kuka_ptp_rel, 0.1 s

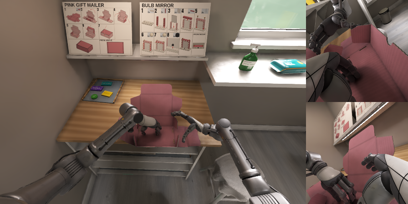R joints 14 23 -10 86 102 -60 -12, 578 -113 849, -25 90 -35, 91 34 23, 104, tips 7 -30 121, 25 135 118, 7 136 118, -11 137 115. L joints 28 18 -36 92 53 -72 -38, 579 35 778, 1 0 -100, -16 99 0, 59, tips 12 -13 134, 25 -89 135, 6 -88 135, -11 -89 132. Torso joints 791. Base. Head 2 45. Camera 135 2 1492, 71 3 -70, 4 -100 0

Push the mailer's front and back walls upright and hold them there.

R: PTP_REL {A1 -0.43, A2 -0.61, A3 -0.07, A4 -0.39, A5 -0.14, A6 0.38, A7 -0.64}
R: SET_thumb({thumb_x 0.9, thumb_y -4.1, thumb_z -1.5})
R: SET_middle({middle_x 0.1, middle_y 0.9, middle_z 0.4})
L: GRIP(66.9)
